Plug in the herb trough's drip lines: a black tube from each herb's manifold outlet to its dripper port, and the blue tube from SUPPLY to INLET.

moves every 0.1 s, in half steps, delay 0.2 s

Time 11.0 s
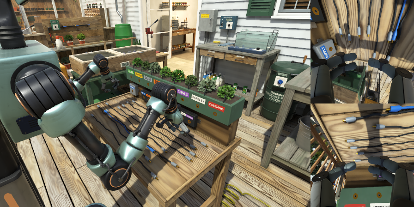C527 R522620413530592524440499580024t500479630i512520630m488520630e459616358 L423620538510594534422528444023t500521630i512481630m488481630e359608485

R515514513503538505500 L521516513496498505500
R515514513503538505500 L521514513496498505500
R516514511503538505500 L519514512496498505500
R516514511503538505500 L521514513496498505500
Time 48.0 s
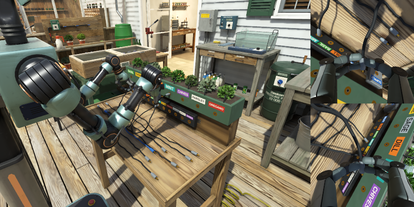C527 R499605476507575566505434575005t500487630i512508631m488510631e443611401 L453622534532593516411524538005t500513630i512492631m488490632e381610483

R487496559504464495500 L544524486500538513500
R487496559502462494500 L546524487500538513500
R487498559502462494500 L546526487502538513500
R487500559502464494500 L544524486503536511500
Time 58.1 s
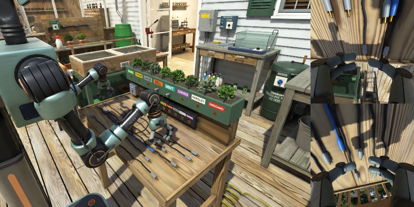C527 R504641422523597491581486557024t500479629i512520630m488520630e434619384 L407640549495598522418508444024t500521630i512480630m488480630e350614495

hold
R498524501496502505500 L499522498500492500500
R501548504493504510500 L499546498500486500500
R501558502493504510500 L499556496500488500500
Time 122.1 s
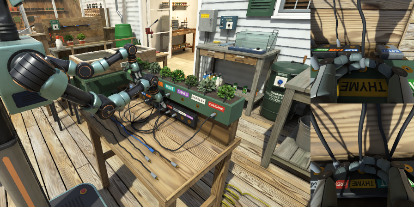C527 R506643503527594521436501577005t500488631i512508631m488511632e434598436 L464613554511599508440500580004t500512629i512492631m488490631e391576511

R497500497t500512490i500493493m500490492 Lt500489492i500506494m500509493
Rt500497498i500507498m500504497 Lt500504500i500493499m500495498
Rt500491500i500512499m500509498 Lt500509500i500488500m500490499
Rt500490501i500512500m500510499 Lt500510500i500488500m500489500
Rt500491501i500511501m500507501 Lt500508501i500492501m500492501
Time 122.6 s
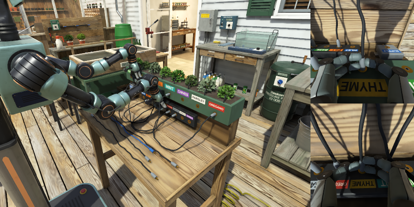C527 R506643503527594521436501577006t500487630i512510630m488512631e434598435 L464613554511599508440500580006t500513629i512490630m488489630e391577511

Rt500497500 Lt500503500i500497500m500497500
Rt500500499i500505500 Lt500499500
Lt500499500m500501500
Rt500501500i500502501 Lt500499500
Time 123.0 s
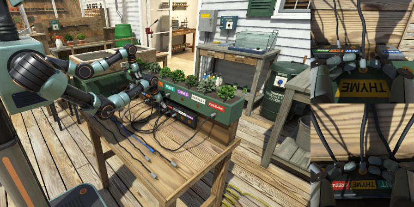C527 R506643503527594521436501577026t500478630i512522630m488520630e433598435 L464613553511599508440500580026t500523629i512479631m488479630e391577511

R498494499 L496494499
R494488498i500501501 L496486499
R488472492i500500501 L492472498
R480456484i500499500 L487456494501496498500
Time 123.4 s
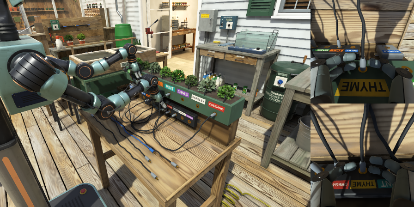C527 R506642503527594521436501577026t500479629i512523631m488521630e433599435 L464612553510599508440500580025t500521629i512479631m488480630e391577511

R475438478i500498500 L473460492501486498500
R474426475i500497499 L459482492502474499500
R481420480 L450504491503468497500
R491414489i500498500 L448512493502466492500
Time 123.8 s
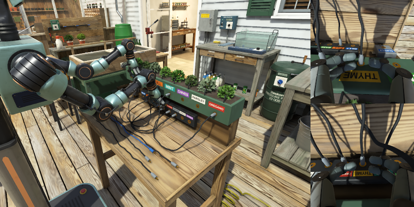C527 R502633500527594521436501577025t500479629i512522631m488521630e430600435 L461606553511599509435500576025t500521629i512479631m488480630e391577510

R497408497m500499500 L450512493502468486500
R496400499t500499500 L452510494499470481500
R493392494503502497500m500503501 L448508493496470478500
R488390484505506497500m500506502 L444506492494468477500
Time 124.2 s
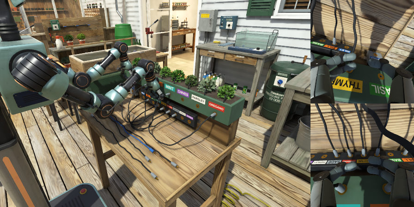C527 R501619498526595519436502577020t500480629i512520631m488516630e431598437 L452609552515598514419505559025t500521629i512479631m488480630e386589505

R485428466504516501500t500497500i500501500 L444510492494468479500
R492488450501528502500t500499500m500502500 L449518495493466483500
R503520440501536502500 L455522497491464487500
R503528434504538501500 L453520496493464489500
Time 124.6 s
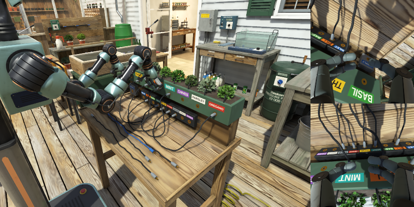C527 R499602493529594520442500582024t500479629i512520631m488520631e433594440 L441610550528595515410520540025t500521629i512479631m488480630e376600501

R499524433504538499500 L447518495492464491500
R495520432505536497500 L444516492492464491500
R495520432507538496500 L442518491494464492500
R499522433507538496500 L443520493493464494500
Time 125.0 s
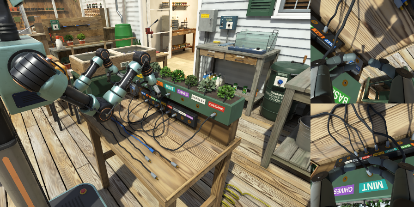C527 R500607480533593514466498594025t500478629i512520631m488521631e431601434 L431615550531594517405529514025t500521629i512479631m488480630e367608498

R499522433507538498500 L445520494495462496500
R499522433507538498500 L443520493496460499500
R499522433507538498500 L443520493496462499500
R500522431507538498500 L442520493498462501500
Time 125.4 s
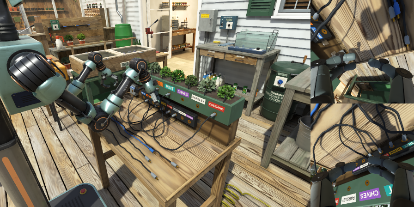C527 R500612465539592509495492600025t500478629i512520631m488521631e428609422 L419620548529593522407533484025t500521629i512479631m488480630e356615493

R498522430509538498500 L442520493498462501500
R498524430509536498500m500499500 L444520492499462502500
R500524431509536498500 L446518492499462502500
R500522431510538501500 L448518493499464504500
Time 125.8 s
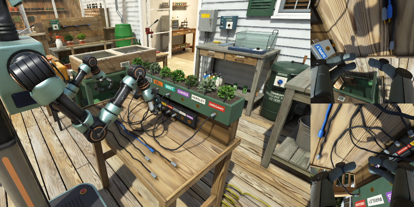C527 R500617451542591504521486597025t500478629i512520631m488520631e428614409 L407624547522594528414532459025t500521629i512479631m488480630e348618488

R499522433510538503500 L459514496499472502500
R500522431510538503500 L475508499499484502500
R499522433509536505500 L490502499500494500500
R501522435508536507500
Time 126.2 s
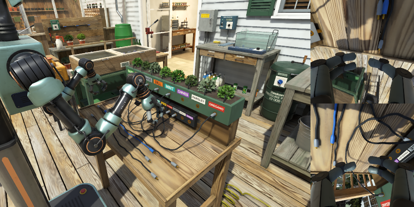C527 R500622439541591499543481588024t500478629i512520631m488520630e430616396 L399627546515594531424531443025t500521629i512479631m488480630e344619484

R501520442506534508500
R500516450504528507500
R499508468503520505500
R498502485 L498498499
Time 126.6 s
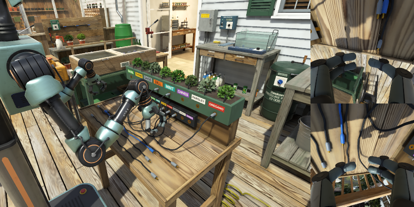C527 R501627425536593494566479573024t500478629i512520631m488520630e435612376 L398627546515594531424531442025t500521629i512479631m488480630e343619484

hold
hold
hold
hold
hold
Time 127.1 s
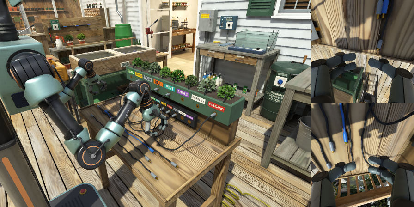C527 R501628423535594493569480570024t500478629i512520631m488520630e436611373 L398627546515594531424531443025t500521629i512479631m488480630e343619484

R496496499
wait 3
B499496500
B498484500
B496467500
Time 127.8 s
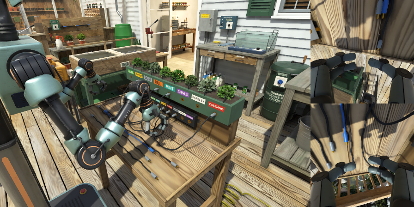C527 R500627423535594493569480570024t500478629i512520631m488520630e436611373 L398627546515594531424531443025t500521629i512479631m488480630e343619484

R502500492502500501500 B495453500
B493447500
R505502491 B494449500
B495460500
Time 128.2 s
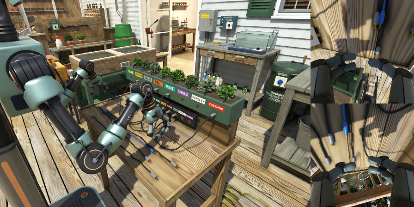C527 R505627415535593493569480570024t500478629i512520631m488520630e442611363 L403628538515594530424531442025t500521629i512479631m488480630e349619475

B497477500
hold
hold
hold
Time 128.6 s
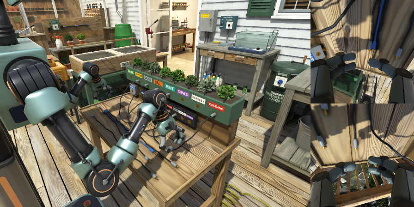C527 R516628398534594494569479569024t500478629i512520631m488520630e451611349 L414627521514594532424531443025t500521629i512479631m488480630e358619460

hold
hold
hold
hold
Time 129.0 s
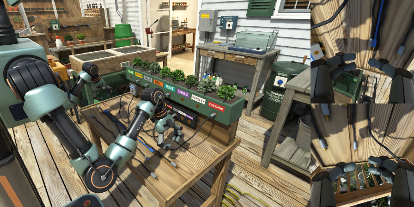C527 R515627400535593493569480570024t500478629i512520631m488520630e451611350 L412628524515594531424531442025t500521629i512479631m488480630e358619461

hold
hold
hold
R496510499499500502500 L499512496497500503500
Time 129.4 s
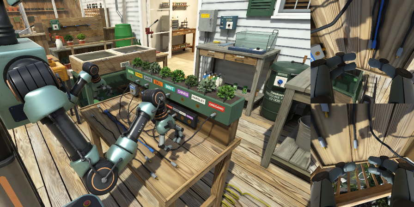C527 R515627399535594493569480570024t500478629i512520631m488520630e451611349 L413627523515594531424531443025t500521629i512479631m488480630e358619460

R494524498496502505500 L502528494493498508500
R494546500493504510500 L501550496489498516500
R496560499490506514500 L502560501487496521500
R501554498490506514500 L499554504490496520500
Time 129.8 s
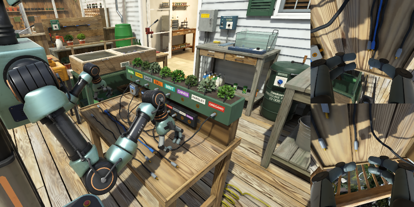C527 R515630399533594492570481569024t500478629i512520631m488520630e450612350 L413630522512595529424527442025t500521629i512479631m488480630e358619460

R503538497490504512500 L499536504493498515500
R501518498 L496516501498500508500
L496504499
hold
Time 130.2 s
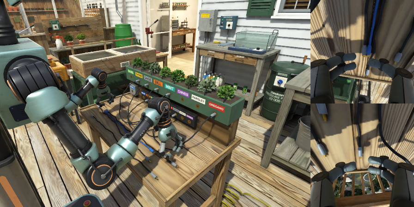C527 R515641399523596484574494567024t500478629i512520631m488520630e448614357 L413641523498598522422512438025t500521629i512479631m488480630e361619462

hold
hold
hold
L500500500
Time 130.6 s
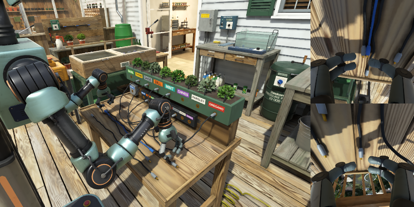C527 R515641399523596484573494568024t500478629i512520631m488520630e448614357 L413642522498598522422512438025t500521629i512479631m488480630e361619462

L499500502
hold
hold
hold
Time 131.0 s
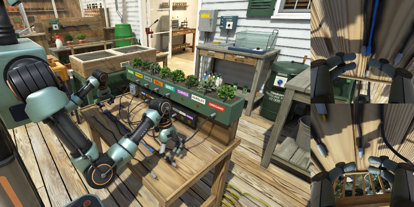C527 R515641399523596484573494568024t500478629i512520631m488520630e448614357 L413642523498598522422512438025t500521629i512479631m488480630e361619462

R501524498500504500500
R501548498500508500500
R499558498500508500500
R498552499
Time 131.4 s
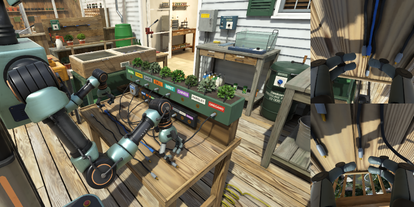C527 R515645399523596483575494566024t500478629i512520631m488520630e446615357 L413642523498598522422512438025t500521629i512479631m488480630e361619462

R498536499
R498522499
R498510499
hold
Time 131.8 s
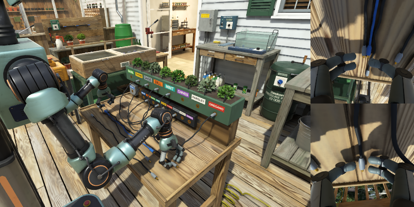C527 R515654398522596483576494564024t500478629i512520631m488520630e444616358 L413642523498598522422512438025t500521629i512479631m488480630e361619462

hold
Rt500505500i500496501m500495500
hold
Ri500496501m500495500
Rt500503500i500496501m500495500
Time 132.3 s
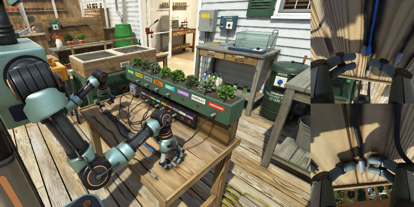C527 R515655398522596483576494564020t500480629i512518630m488518631e443616358 L413642523498598522422512438025t500521629i512479631m488480630e361619462

Rt500503500i500496501m500495500
Rt500503500i500496501m500495500
R496502499t500504500i500496501m500495500
Rt500498500i500496501m500501500
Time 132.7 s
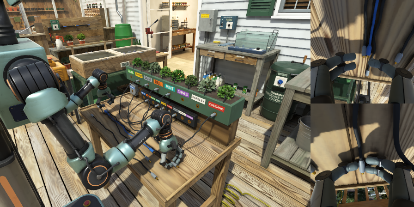C527 R515655399522596483576493564011t500484630i512514630m488512631e443616358 L413642523498598522422512438025t500521629i512479631m488480630e361619462

Ri500496501m500501500
Ri500496501m500501499
Rt500506497i500498499m500495498
Rt500516491i500492495m500488493
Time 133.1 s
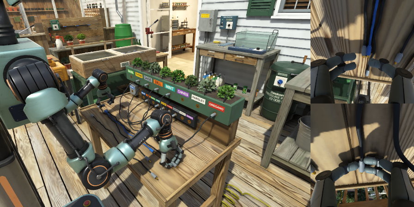C527 R515655399523596483576493564010t500484630i512511630m488512631e443616358 L413642523498598522422512438025t500521629i512479631m488480630e361619462

Rt500523484i500486490m500482488
Rt500523483i500483489m500480487
hold
hold
